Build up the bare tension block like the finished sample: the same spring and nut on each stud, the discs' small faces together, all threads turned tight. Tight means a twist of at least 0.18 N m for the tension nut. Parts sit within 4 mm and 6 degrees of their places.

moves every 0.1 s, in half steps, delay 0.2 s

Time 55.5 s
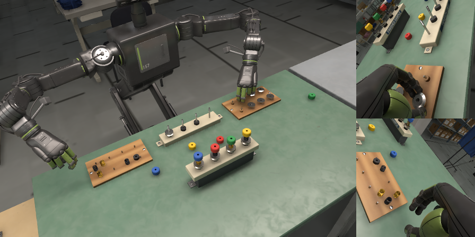C543 R396666385506600502589496455025t515526624i524567625m507567625r490541565l479539559e343643456 L551684474500600498532502595025t515475625i524436626m506435626r490457556l478458551e574641572

R545502502498478501500e523502472
R541500504499480503500
R534494503497482503500
R532498503499484503500e516488482
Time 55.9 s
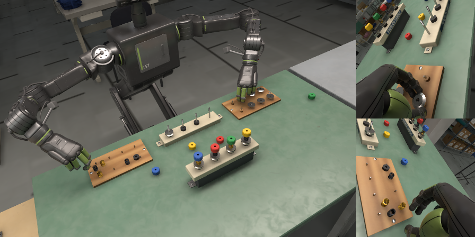C543 R406668385504600502595497470025t515526624i524567625m507567625r490541565l479539559e349646449 L551683474500600498532502595025t515475625i524436626m506435626r490457556l478458551e574641572

R526494504497486503500
R521492504496488502500
R519496503498490501500
R512494501498494501500
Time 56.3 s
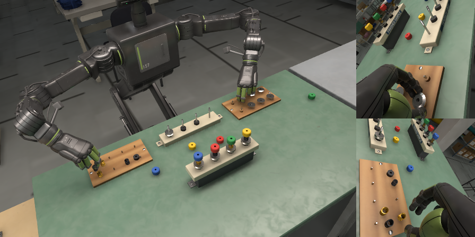C543 R412668385501600501598499482025t515526624i524567625m507567625r490541565l479539559e352645446 L551684474500600498532502595025t515475625i524436626m506435626r490457556l478458551e574640572

R508494503499496503500
hold
hold
hold
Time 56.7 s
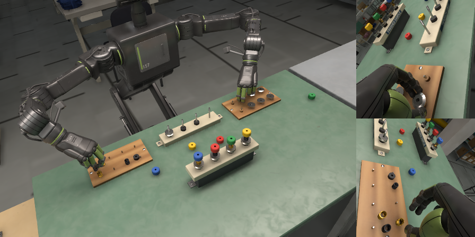C543 R415667385500600500599500486025t515526624i524567625m507567625r490541565l479539559e354645444 L551684474500600498532502595025t515475625i524436626m506435626r490457556l478458551e574641572

R501496502
hold
L499496503
R499498503 L499492503
L501476502
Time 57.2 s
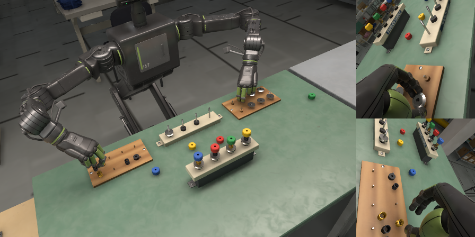C543 R415667385500600500599500486025t515526624i524567625m507567625r490541565l479539559e355645444 L551684474499600498532502595025t515475625i524436626m506435626r490457556l478458551e574640572

L501456502
L496432500
L490414498
L470422482
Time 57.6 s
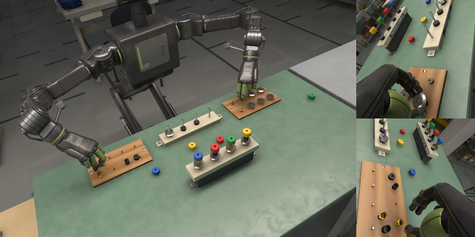C543 R415667385500600500599500486025t515526624i524567625m507567625r490541565l479539559e354645444 L551675474499600498532502595025t515475625i524436626m506435626r490457556l478458551e574638571

L444450466e496468445
L424474452
L417486449
L417490449
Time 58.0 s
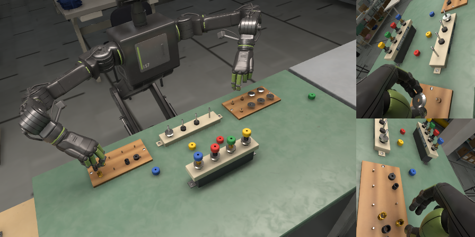C543 R415667385500600500599500486025t515526624i524567625m507567625r490541565l479539559e354645444 L540663467500600498532502595025t515475625i524436626m506435626r490457556l478458551e573632560

L417492451
L417492451498498501500e476478425
L417492451e469474424
L417490449e464476422
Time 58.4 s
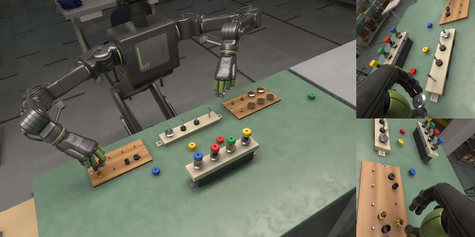C543 R415667385500600500599500486025t515526624i524567625m507567625r490541565l479539559e354645444 L522662455499600498532502595025t515475625i524436626m506435626r490457556l478458551e569628544

L417492449e459484422
L419492450e454484424
L419492450e448484427
L423490453e446486432
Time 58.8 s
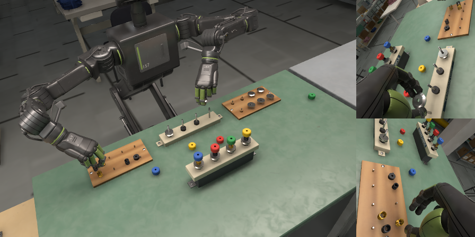C543 R415667385500600500599500486025t515526624i524567625m507567625r490541565l479539559e354645444 L504661443500600499531501595024t515475625i524436626m506435626r490457556l478458551e560624527

L427492458e445486439
L444496468
L462498477
L480500489
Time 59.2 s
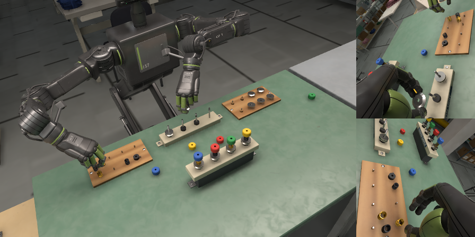C543 R415667385500600500599500486025t515526624i524567625m507567625r490541565l479539559e354645444 L489659434500600499531501595024t515475625i524436626m506435626r490457556l478458551e549621514

L489502496
hold
hold
hold
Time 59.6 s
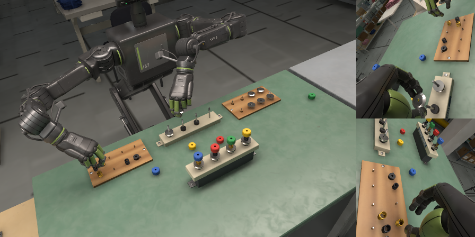C543 R415667385500600500599500486025t515526624i524567625m507567625r490541565l479539559e354645444 L486660432500600498531502595024t515475625i524436626m506435626r490457556l478458551e547621511

hold
hold
L502498504
L504498505
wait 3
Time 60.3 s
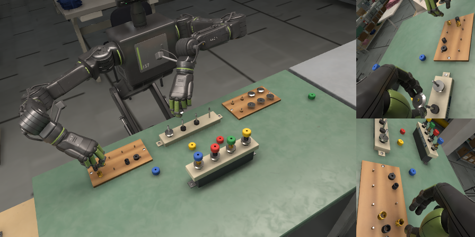C543 R415667385500600500599500486025t515526624i524567625m507567625r490541565l479539559e354645444 L486660432500600498531502595024t515475625i524436626m506435626r490457556l478458551e547621512

R501502502 L501506502
R501510502 L503514503
R501520502 L503520503
R501526502 L503520503
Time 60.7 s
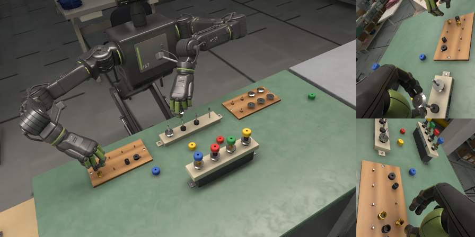C543 R415668385500600500599500486025t515526624i524567625m507567625r490541565l479539559e354645444 L486662432500600498531502595024t515475625i524436626m506435626r490457556l478458551e548622512

R501530502 L503520501
R502534504 L504518500
R502534504 L503516503
R501530502 L503512503
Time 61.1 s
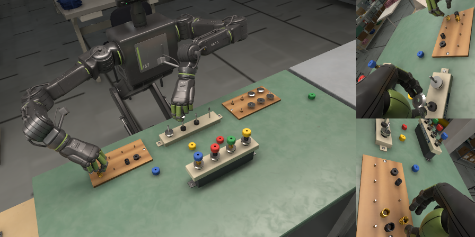C543 R415675385500600500599500486025t515526624i524567625m507567625r490541565l479539559e353647446 L487667431500600498531502595024t515475625i524436626m506435626r490457556l478458551e548625511

R499522503 L503508503500498500500
R499514503 L501506502
R499508503 L499506503
R501502502 L499504503
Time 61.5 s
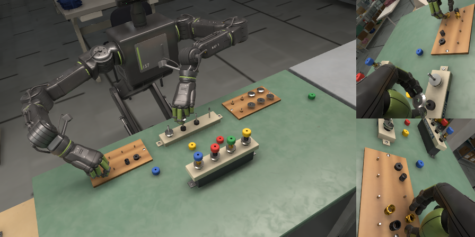C543 R415681385500600500599500486025t515526624i524567625m507567625r490541565l479539559e352648446 L487669431500600498530502595024t515475625i524436626m506435626r490457556l478458551e549626512

hold
R502498504t500505500i500495500m500495500
hold
R499498503500502500500t500505500i500495500m500494500
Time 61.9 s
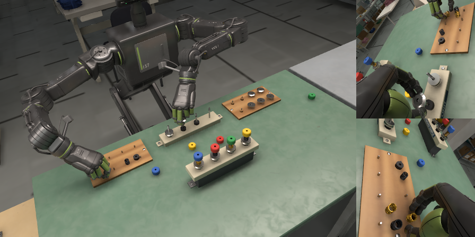C543 R415682385500600500599500486021t515529625i524565625m507565626r490541565l479539559e352648447 L487670431500600498530502595025t515475625i524436626m506435626r490457556l478458551e549626511

R501496502t500505500i500495500m500494500
Rt500505500i500495500m500494500
Rt500505500i500495500m500494500
Rt500500499i500499500m500494500
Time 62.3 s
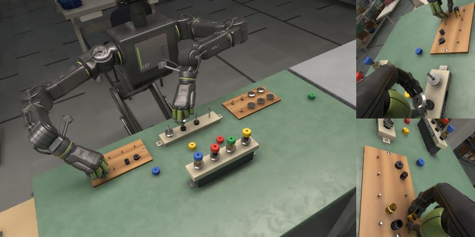C543 R415682385500600501599500485011t515533625i524560626m507559626r490541565l479539559e352648447 L487670431500600498530502595025t515475625i524436626m506435626r490457556l478458551e549626511

Rt500506498i499497499m500498499
Rt501513496i499494498m499496497r500500498l500501498
R502498504t501518494i498492497m499495496r500500497l501500497
R503498503m499494496l501501497 L502498504
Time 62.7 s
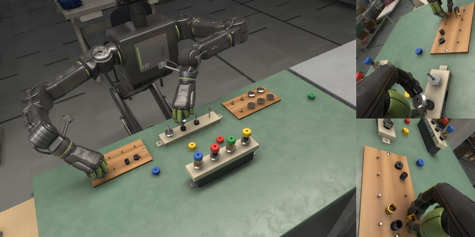C543 R415682385500600500599500485008t515534624i524558626m507556626r490541565l479539559e352648447 L487670431500600498530502595025t515475625i524436626m506435626r490457556l478458551e549626511

Rt501515495i498491497m500493497r500500497l501501497
Rr500500497
Rl500500498
Rr500500497l500500498
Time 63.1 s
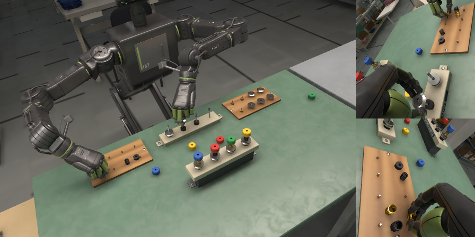C543 R415682385500600500599500485006t516536624i524558626m506556625r490541561l479540555e352648447 L487670432500600498530502595024t515475625i524436626m506435626r490457556l478458551e549626511

L501500502
Rr499501497l500501498 L501504502
L501508502
L499514503
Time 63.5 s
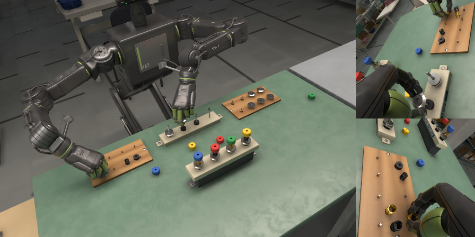C543 R415682385500600500599500485006t516536624i524558626m506556625r490541558l479540553e352648446 L487671431500600498530502595024t515475625i524436626m506435626r490457556l478458551e549627511

Rt500515495r500501499l500501499 L499518503e499504498
L500520504
L502520504
L502528504
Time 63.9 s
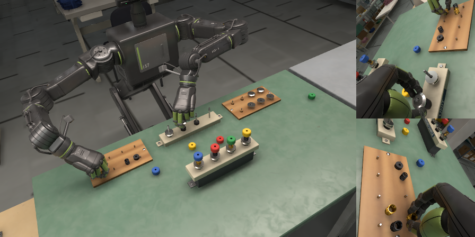C543 R415682385500600500599500485006t516536624i524558626m506556625r490542557l478542551e352648446 L487674431499600498530502595024t515475625i524436625m506436625r490457556l478458551e549628511

R501494502 L499520503
R502492504 L499512503
R502478504 L502508504
R499458503 L502506504
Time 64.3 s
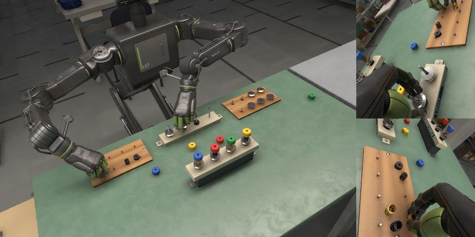C543 R415681385500600501599500485006t516536624i524558626m506556625r490542557l478542551e352648446 L487679431500600498530502595025t515475625i524436626m506435626r490457556l478458551e549630511

R508438508 Lt501490498i499506499m500504499
R522424516 L501498502500502500500t500501500i500501500m500501500
R541430530 Lt500502500i500498500m500498500
R564458546500502500500 Lt500504500i500496500m500496500
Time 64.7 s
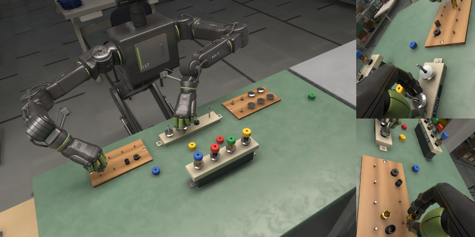C543 R417670386500600500599500485006t516536624i524558626m506556625r490542557l478542551e354646445 L487680431500600498531502595026t515476625i524435626m506435626r490457556l478458551e549631511

R577478556500504500500 L499492503t500507499i500490499m500490499r500501502l500501501
R581486560500506500500 L499486503r500503503l500502504
R583488560499506498500e515498489 L502470504t500502500i500495500m500495500r500501505l500501503
R583490560499506498500e523496483 L502450504500498500500t500499500r500501503l501501506
